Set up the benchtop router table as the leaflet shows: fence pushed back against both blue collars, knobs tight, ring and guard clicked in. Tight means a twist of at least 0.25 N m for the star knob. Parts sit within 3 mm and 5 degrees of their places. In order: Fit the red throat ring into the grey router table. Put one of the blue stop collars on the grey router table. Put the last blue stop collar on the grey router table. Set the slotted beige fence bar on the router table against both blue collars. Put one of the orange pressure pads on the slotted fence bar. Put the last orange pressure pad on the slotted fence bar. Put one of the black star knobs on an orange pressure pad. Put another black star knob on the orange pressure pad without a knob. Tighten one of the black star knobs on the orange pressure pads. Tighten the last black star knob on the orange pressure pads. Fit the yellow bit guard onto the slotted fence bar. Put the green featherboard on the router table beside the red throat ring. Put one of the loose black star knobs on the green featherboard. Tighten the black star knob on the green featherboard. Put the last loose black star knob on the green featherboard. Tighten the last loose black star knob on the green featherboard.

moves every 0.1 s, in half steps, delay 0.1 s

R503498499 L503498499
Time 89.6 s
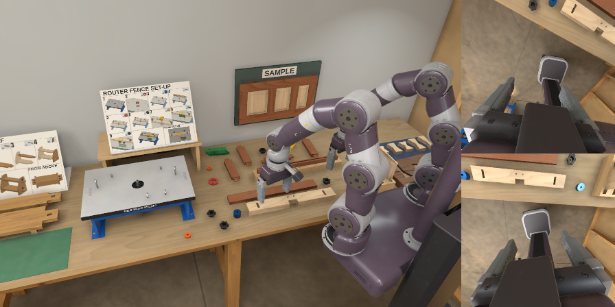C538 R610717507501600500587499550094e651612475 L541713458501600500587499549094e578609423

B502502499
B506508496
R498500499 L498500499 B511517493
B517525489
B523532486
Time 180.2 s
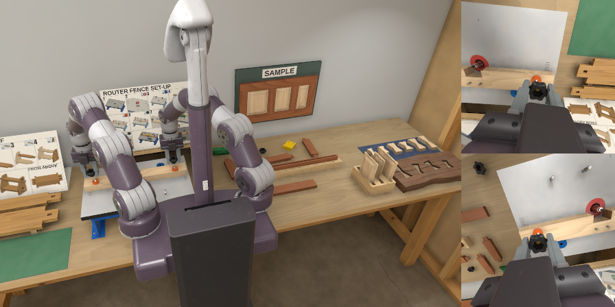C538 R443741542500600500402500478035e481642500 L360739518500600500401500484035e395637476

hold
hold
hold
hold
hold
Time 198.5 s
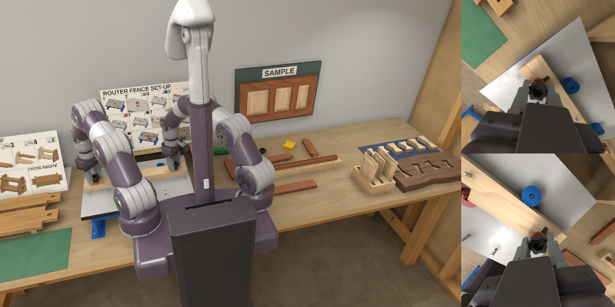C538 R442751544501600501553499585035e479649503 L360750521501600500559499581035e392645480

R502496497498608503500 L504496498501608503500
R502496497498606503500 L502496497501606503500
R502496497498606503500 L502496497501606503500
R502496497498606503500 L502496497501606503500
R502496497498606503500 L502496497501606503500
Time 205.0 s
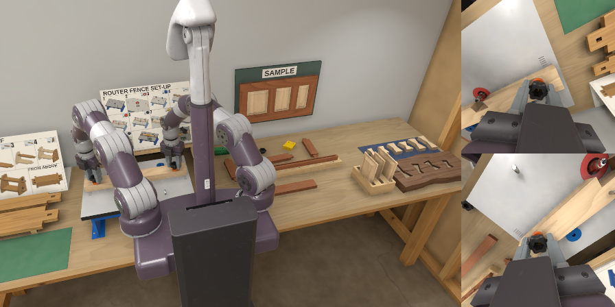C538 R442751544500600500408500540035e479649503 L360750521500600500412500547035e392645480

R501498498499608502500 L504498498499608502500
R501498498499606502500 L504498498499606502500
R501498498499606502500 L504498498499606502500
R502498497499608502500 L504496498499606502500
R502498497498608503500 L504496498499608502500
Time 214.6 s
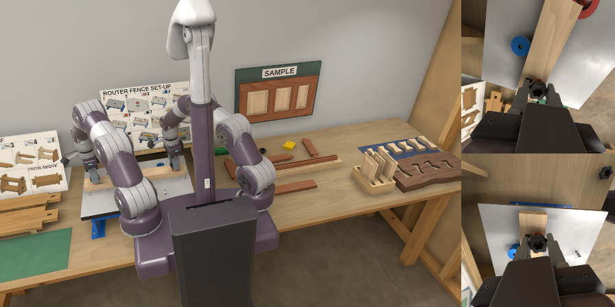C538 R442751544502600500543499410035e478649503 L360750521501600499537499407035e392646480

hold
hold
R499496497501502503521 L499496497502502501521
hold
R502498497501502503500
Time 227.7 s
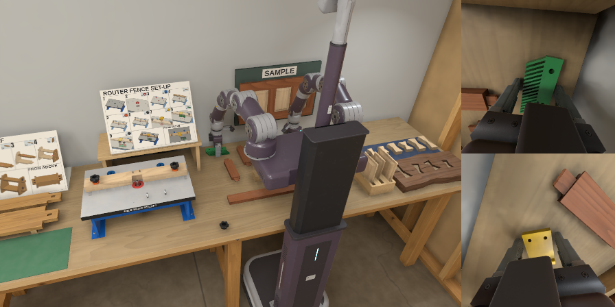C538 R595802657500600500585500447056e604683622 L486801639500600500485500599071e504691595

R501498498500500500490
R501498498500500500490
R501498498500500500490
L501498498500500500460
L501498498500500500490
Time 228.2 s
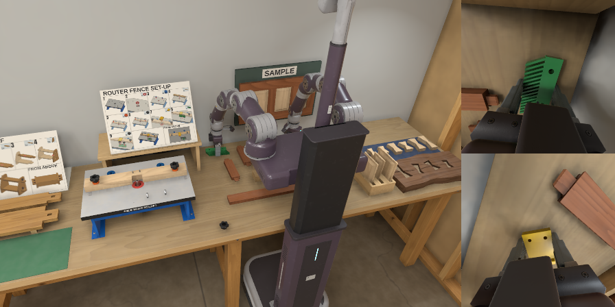C538 R595802657500600500585500447053e604683622 L486801639500600500485500599057e504691595

R501496498 L501494498500500500490
R501484498 L501482498500500500490
R501468498 L501468498
R502450497 L500450496
R500438496 L500436496
R499434497 L501432498
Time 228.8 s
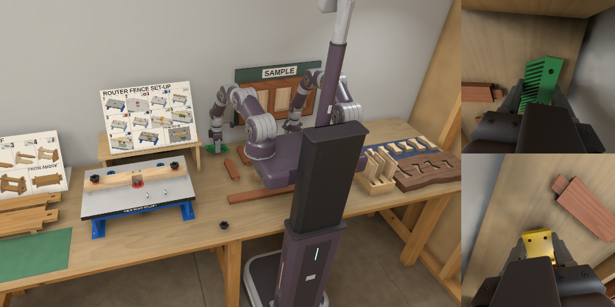C538 R595794657500600500585500447053e604677621 L486793639500600500485500599057e504685595

R501438498 L501438498
R502452497 L501452498
R501468498 L501466498
R501484498 L501482498
R501494498
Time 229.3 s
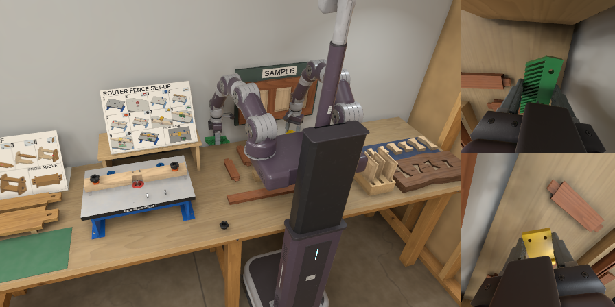C538 R595781657500600500585500447053e605665619 L486780639500600500485500599057e505673594

hold
hold
R482480491500490500500 L501470498
R460462484500478500500 L499440497
R440444478500470500500 L500412496
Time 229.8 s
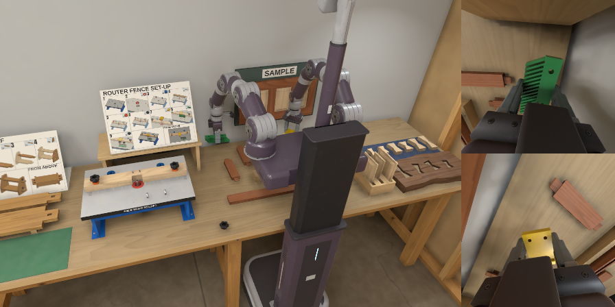C538 R592779656500600500587500452053e604664618 L486776639500600500485500599057e505671594

R426434474499464502500 L500398496
R422428473499460502500 L499392497
R422430473499460502500 L501396498
R422430473499460502500 L501408498
R422428473500460500500 L501422498
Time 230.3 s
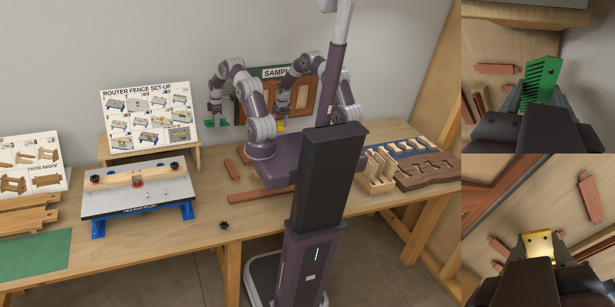C538 R572761650500600500599500484053e594652610 L486750639500600500486500599057e507652588

R424430474500460500500 L501442498
R426434474497462501500 L502460497500500500500
R436442478497468501500 L502478497
R450452482499474502500
R464464486499480502500
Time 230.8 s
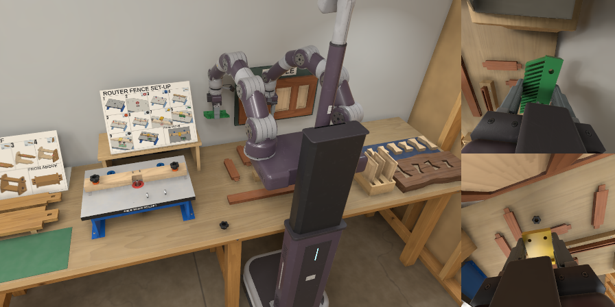C538 R553745645500600500598500518053e586644601 L486739638500600500486500599057e509644584

R475474491500486500500 L503498499
R489486495500492500500
hold
hold
hold
hold
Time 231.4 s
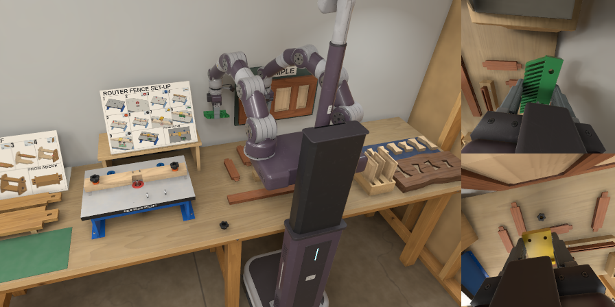C538 R548740643500600500596500527053e584642599 L486739638500600500486500599057e509644584

hold
R504498498
L504498498
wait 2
L503496499
hold
B493500500
B482500500
B470500499
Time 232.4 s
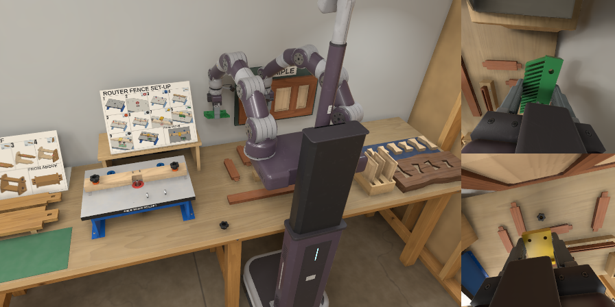C538 R548741643500600499596500527053e585642598 L486740638501600500486500599057e509644583

B458500499
B448500499
B442500498
B438500498
B437500498
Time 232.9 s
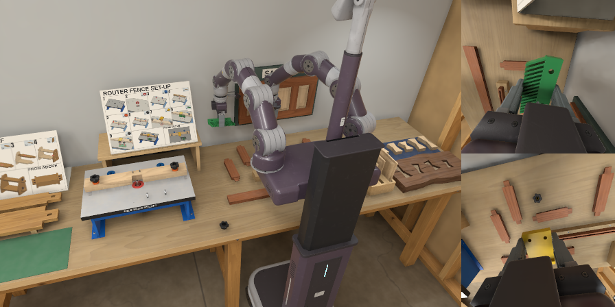C538 R556740619500600500596500527053e592641574 L494739615500600500486500599057e516643560

B438500499
B442500499
B449500499
B458500499
L501500503 B469500499
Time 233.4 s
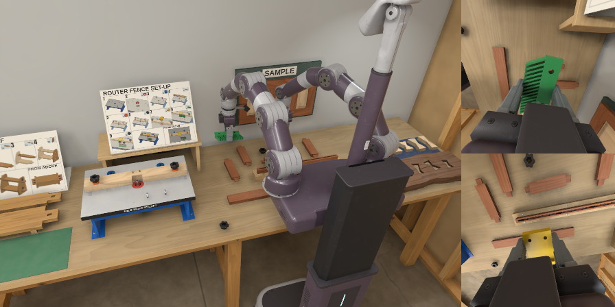C538 R565740588500600500597500526053e600642544 L503739584500600500487500599057e524644531

B481500499
B493501500
B499504500
B501510500
B501517500
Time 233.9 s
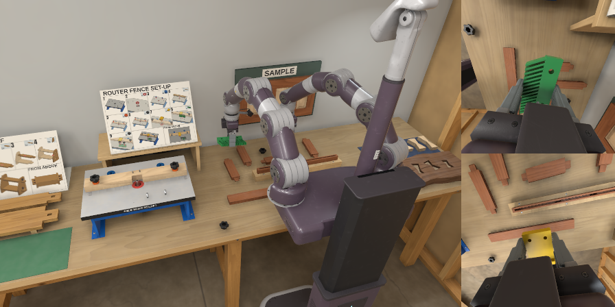C538 R567740580500600500597500526053e602642535 L505739576500600500487500599057e526644522

B500523500
B500529500
B500534500
B500540500
B500546501
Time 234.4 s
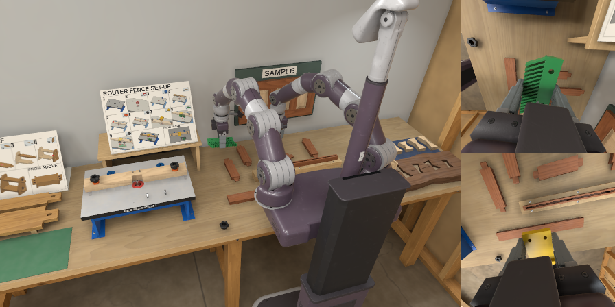C538 R554740576500600500597500526053e589642531 L492739572500600500487500599057e513644518

B500550501
B500554500
B500558500
B500562501
B500565501
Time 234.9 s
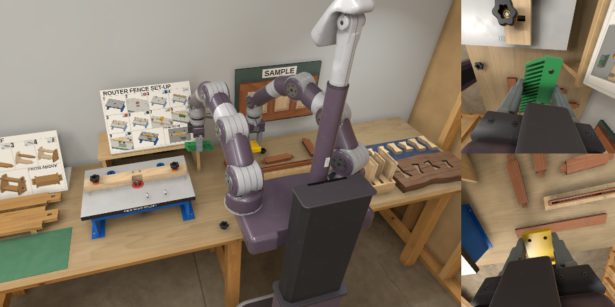C538 R527740569500600500597500526053e562642524 L465739565500600500487500599057e486644511

B500568500
B500570500
B500570501
B500571501
B500571500
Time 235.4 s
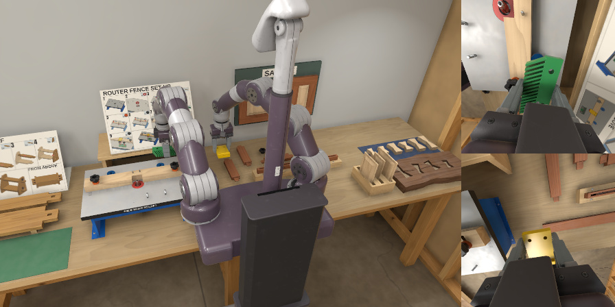C538 R490740560500600500597500526053e526642514 L429739555500600500486500599057e451644501

B500571500
B500570501
B500568501
B500566500
B500563500
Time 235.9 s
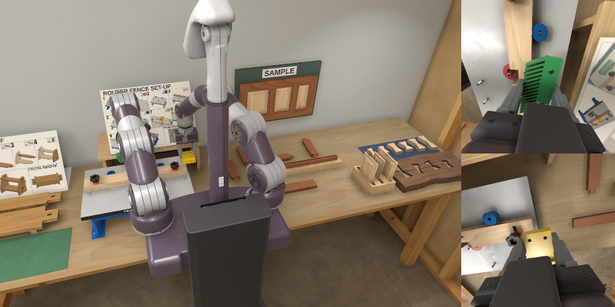C538 R453740549500600500596500526053e489642504 L391739545501600500486500599057e414644490

B500560501
B500556501
B500552500
B500547500
B500542500
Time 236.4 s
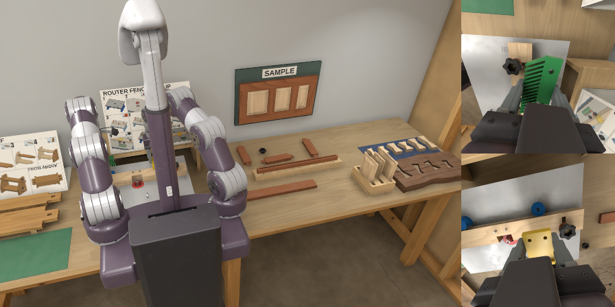C538 R422740541500600500596500526053e459642496 L360739536501600500486500599057e383644482

B500537500
B500532500
B500525501
B500519501
B500513500
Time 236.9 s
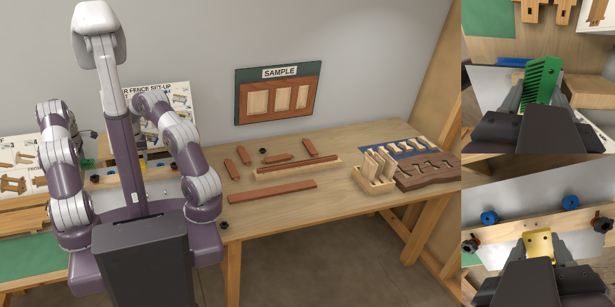C538 R404740535500600500596500527053e440642491 L342739531501600500486500599057e364644477

B500507500
hold
hold
hold
hold
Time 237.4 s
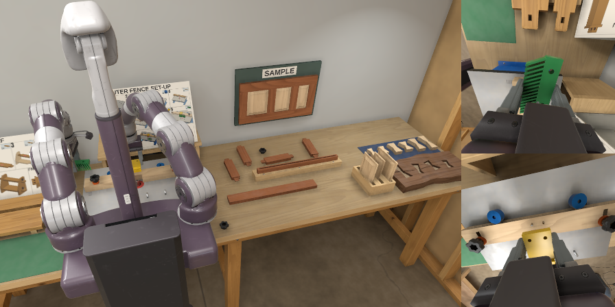C538 R401740535500600500596500527053e437642490 L339739530500600500486500599057e361644475

hold
hold
hold
hold
R503514502 L504488498500516500500
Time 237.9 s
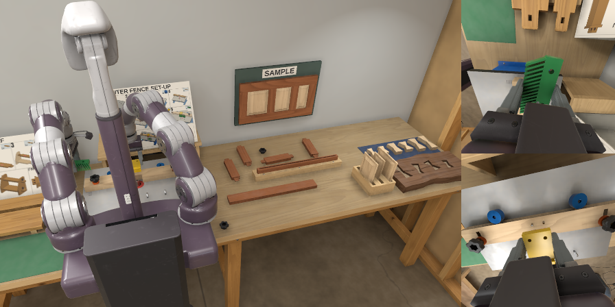C538 R400740534500600500596500527053e437642490 L338739530500600500486500599057e361644475

R503528507 L503478495500532500500
R503528509 L501470491500546500500
R503522507 L498466489499558502500
L493468486499562502500
R504502498 L489472484500562500500
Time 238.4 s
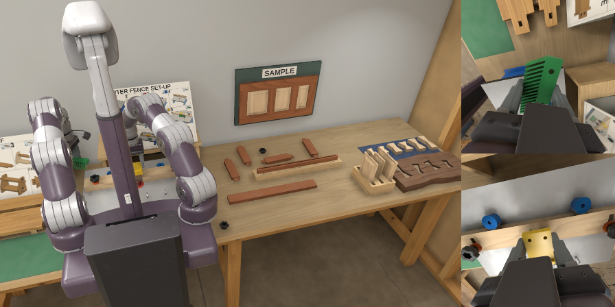C538 R401746536500600499596500527053e435646492 L338734529500600500519500598057e361641473

L484480480500564500500
L481484478499564502500
L476490475499564502500
L474494474499564502500
L471496474499564502500
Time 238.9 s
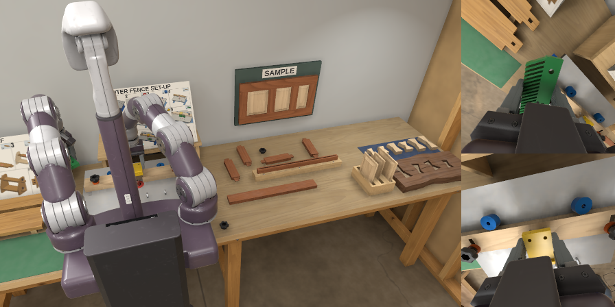C538 R401747536500600500596500527053e435646492 L333729524500600501572499570057e359637469

L471496472497564501500
L469498470497562501500
L471498472499562502500
L470496473499564502500
L470496473499564502500
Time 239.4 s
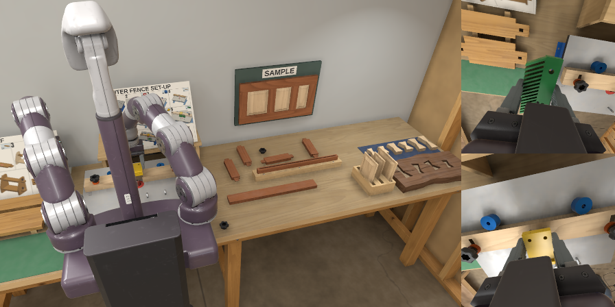C538 R401747536500600500596500527053e435646492 L324729517500600500599500517057e355636466

L471498472500564500500
L471498472500564500500
L473500475499564502500
L476504478499564502500
L481510481499562502500
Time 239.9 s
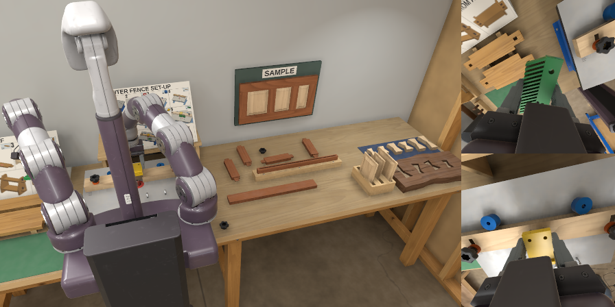C538 R401747536500600500596500527053e435646492 L315730510500600500590500457057e351636462

L485514483499562502500
L490520486499562502500
L492522490500560500500
L495522492500552500500
L499520497502542501500
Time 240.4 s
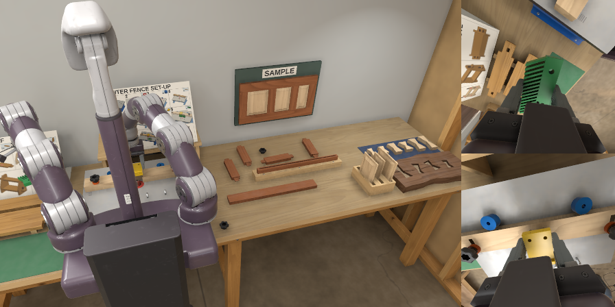C538 R401747536500600500596500527053e435646492 L311735506500600499551499414057e347638462

L502516497502530501500
L504510498500520500500
L503504499499510502500
hold
hold
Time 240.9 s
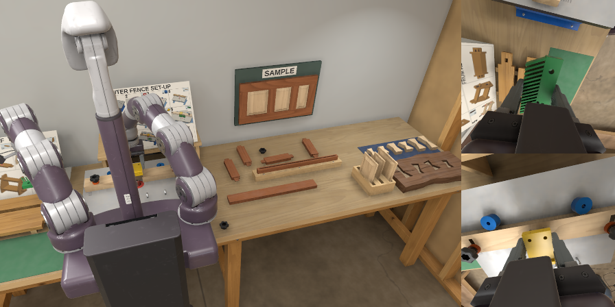C538 R401747536500600500596500527053e435646492 L310739506500600500527500404057e346640463

L504496498
hold
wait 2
L501496498500502500500
hold
L504496498
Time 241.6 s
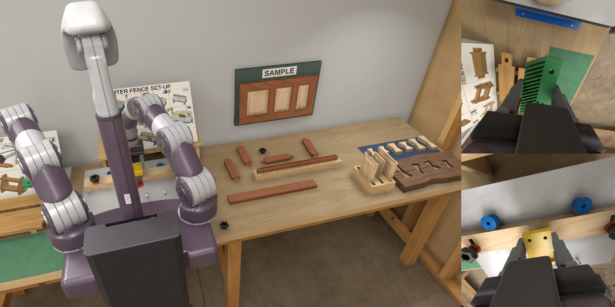C538 R401747536500600500596500527053e435646492 L310739506500600500526500404057e346640463

R501504498500502500500
R500512500
R500516500
R501514498500500500500
R502514497
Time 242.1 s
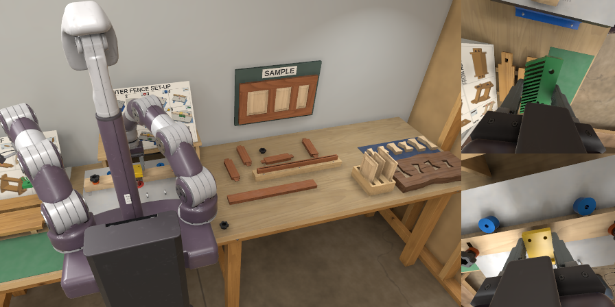C538 R400750537500600500597500526053e435648493 L310739506500600500527500404057e346640463

R504514498
R503512499
R503510499
R503510499 L503498499
R503510499
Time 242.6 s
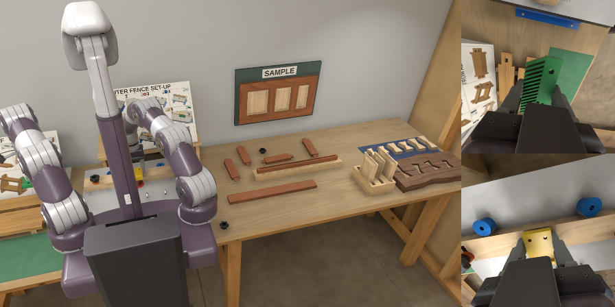C538 R400754536500600499597500526053e434651494 L310739506500600500527500404057e346640463

R503506499
hold
hold
R503500499
R503496499
hold
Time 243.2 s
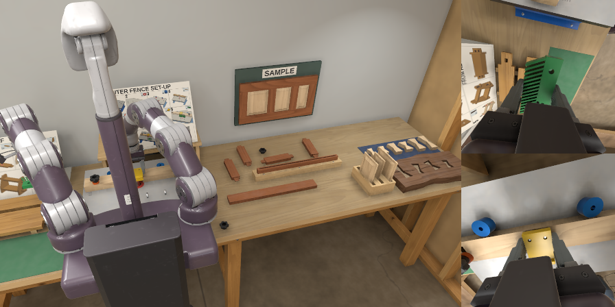C538 R400754536500600500597500526053e434651494 L310739506500600500527500404057e346640463

hold
hold
R503496499500500500515
hold
hold
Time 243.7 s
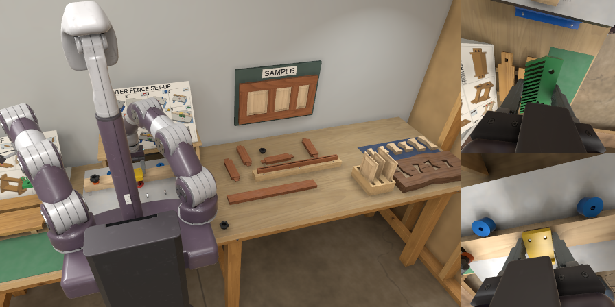C538 R400754536500600500597500526068e434651494 L310739506500600500527500404057e346640463

hold
R504494498
R506472499
R513450501
R538442508
